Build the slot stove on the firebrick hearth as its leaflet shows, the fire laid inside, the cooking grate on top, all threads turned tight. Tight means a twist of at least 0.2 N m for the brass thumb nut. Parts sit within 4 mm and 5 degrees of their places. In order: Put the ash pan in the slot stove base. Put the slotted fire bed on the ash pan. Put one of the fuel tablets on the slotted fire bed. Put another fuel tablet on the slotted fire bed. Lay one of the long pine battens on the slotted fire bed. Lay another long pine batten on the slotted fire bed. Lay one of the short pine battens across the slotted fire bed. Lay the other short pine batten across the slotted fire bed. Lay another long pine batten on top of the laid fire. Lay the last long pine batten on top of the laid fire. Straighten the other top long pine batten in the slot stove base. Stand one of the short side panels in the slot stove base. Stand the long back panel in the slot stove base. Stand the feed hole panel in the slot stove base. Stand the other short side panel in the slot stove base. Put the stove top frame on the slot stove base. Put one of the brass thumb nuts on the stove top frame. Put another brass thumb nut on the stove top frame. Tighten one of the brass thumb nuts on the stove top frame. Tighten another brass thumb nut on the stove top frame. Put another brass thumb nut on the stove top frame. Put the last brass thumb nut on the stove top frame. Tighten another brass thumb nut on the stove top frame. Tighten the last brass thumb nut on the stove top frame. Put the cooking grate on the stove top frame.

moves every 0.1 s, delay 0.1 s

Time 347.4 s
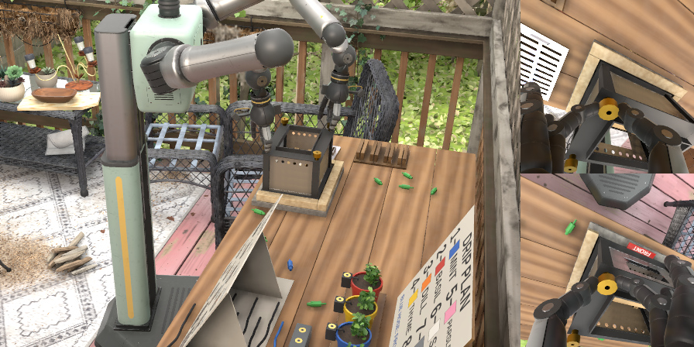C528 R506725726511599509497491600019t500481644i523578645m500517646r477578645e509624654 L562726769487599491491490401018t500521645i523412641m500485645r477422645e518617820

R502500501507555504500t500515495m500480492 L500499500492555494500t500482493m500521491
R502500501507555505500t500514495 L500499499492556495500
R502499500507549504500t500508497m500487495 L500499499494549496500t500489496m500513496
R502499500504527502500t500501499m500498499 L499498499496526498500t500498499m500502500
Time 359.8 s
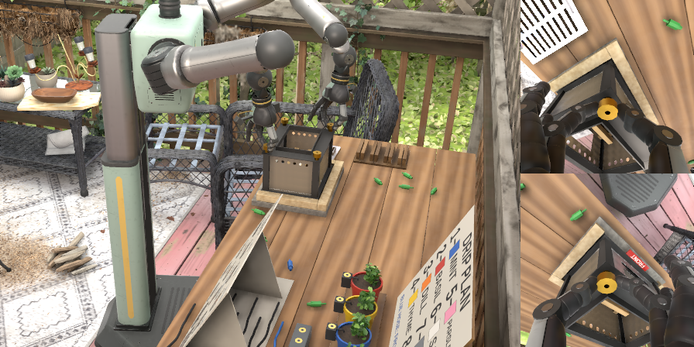C528 R507725726511599510456496590018t500480644i523578645m500516646r477577645e509624654 L562726769487599492554500416019t500520644i523422645m500484646r477421645e519621822

R499499501507554505500t500516494m500478491 L500499500492553495500t500487495m500520491
R499499502507554505500t500515494e500504498 L500499500492554495500e501500498
R499499502507554505500m500478490 L500499500492555495500
R499499501507554505500t500514495m500479491 L500499500492554495500
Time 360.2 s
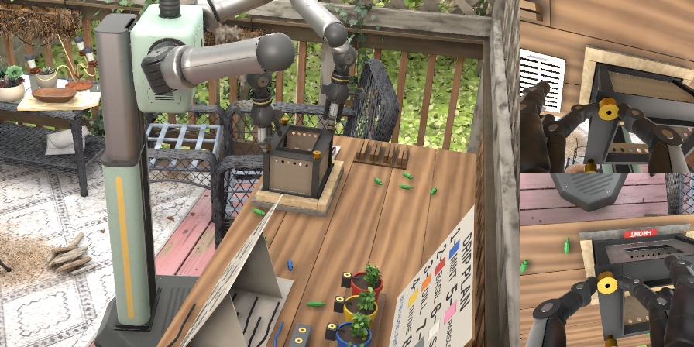C528 R507725726511599510544486589019t500481644i523578645m500517647r477577645e510626653 L562726769487599492466488407019t500521645i523422645m500484645r477423645e519620822

R500499501506546504500t500508497m500487495e500503497 L499498499494545495500t500491497m500512496
R500498501504526502500t500501499m500498499 L499498499496525497500t500498500m500502500
R499498501500499499500t500499500m500500499 L499497500499499500500t500500499m500499501
R499497501497471496500m500501500 L499497500503472503500t500500499
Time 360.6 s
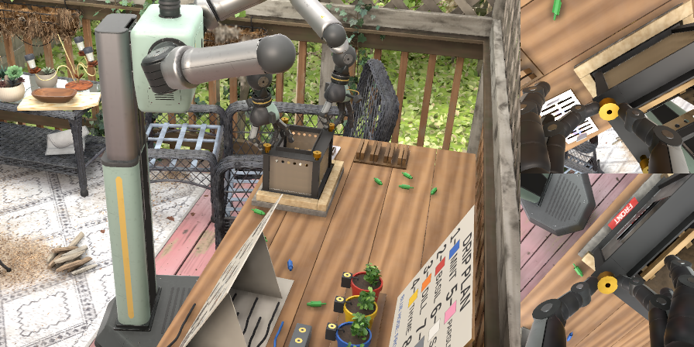C528 R507725726511599510583486554020t500480644i523578645m500518647r477577645e510627653 L562726769488599492424485436020t500521645i523422645m500484645r477423645e518617820

R499497501495453495500t500499500e498497500 L498498500506453505500t500501499m500500499
R499498501494447495500m500501500 L498498501507446505500m500500499
R499499501493446495500t500497500i500502499m500503500r500502499 L498499501507446505500t500503500i500497499m500498499r500497499
R499499501493446495500e500498501 L498499500507447505500
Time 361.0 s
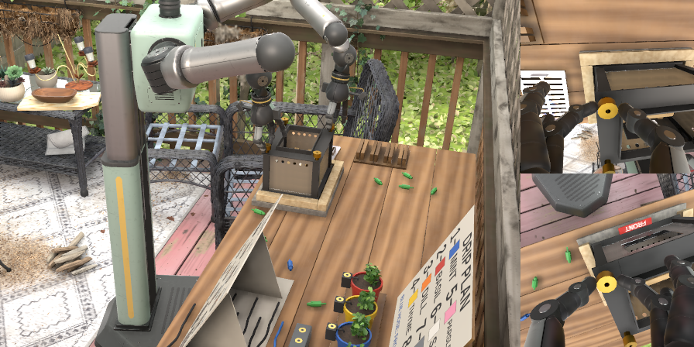C528 R507724726511599510529487595025t500477644i523578645m500520647r477577645e509626653 L562725769488599492483490402024t500523644i523422645m500481646r477423645e520623824

R499500500493446494500 L498500500507446505500t500501500m500497499
R499500500494447494500e498495501 L499500500507447505500i500490494m500498500r500490495
R498500500493446495500 L499499500507446505500i500486492m500498501r500487492
R498499499493446495500i500511494m500501500r500510495 L498499500507446505500t500500501i500485490r500486492
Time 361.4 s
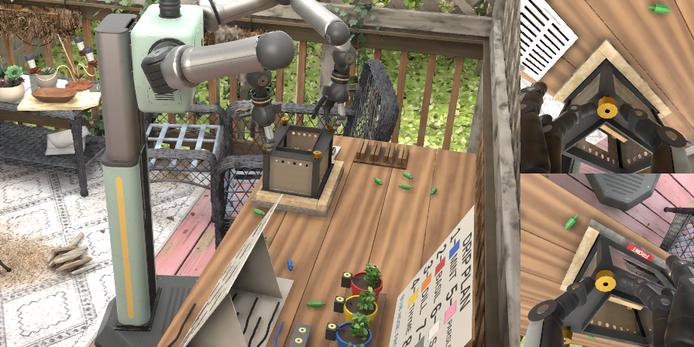C528 R507724726511599510450497587029t500475644i523579644m500522647r477579644e509623654 L562725769487599492560501420029t500525645i523416642m500478645r477416642e522629826

R498499500493446495500i500514492r500513493 L498499500507446505500i500487491m500499501r500488492e502505498
R499499500493446495500i500514492r500517490 L499499500507446506500i500491493r500491494e501499495
R499499500494445495500i500512492r500515490 L498499499507446506500i500493495r500493494e501500496
R499500500494447495500i500510493 L498500500507447505500r500495496e501502498
